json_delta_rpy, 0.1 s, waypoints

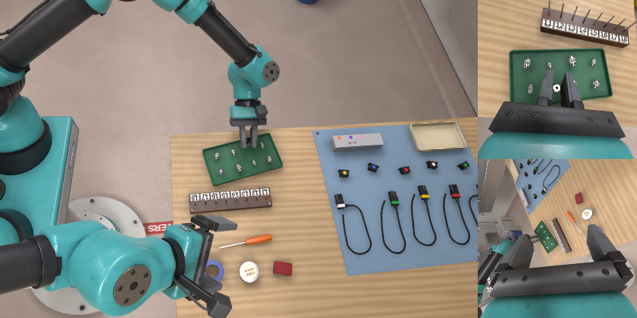R 554 -254 304, 70 21 -69, -25 -82 -51, 94. L 665 92 49, 3 -78 -63, -100 -4 0, 17. Camera 530 -365 891, 11 43 -89, 99 -7 9

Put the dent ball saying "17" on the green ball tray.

{"left": {"position": {"x": 0.5, "y": 0.0, "z": -3.0}, "rotation": {"roll": 0.0, "pitch": 0.0, "yaw": 0.5}, "grip": 0.15}}
